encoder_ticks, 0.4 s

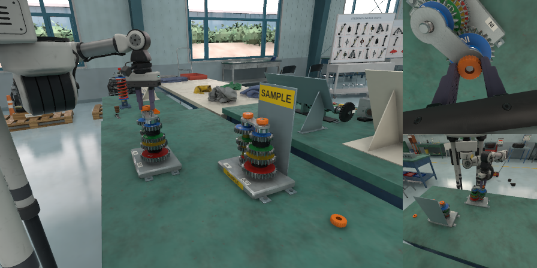R joints -94 97 73 134 73 97 94, 534 142 207, 0 0 -100, -69 73 0, 32. Torso joints 639. Base. Camera 207 -622 389, 56 75 -35, 79 -61 -3
978,3153,2874,3575,2874,3153,3120,32,639,0,0,2048

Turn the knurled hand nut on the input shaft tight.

982,3128,2864,3575,2883,3173,3754,0,640,0,0,2048
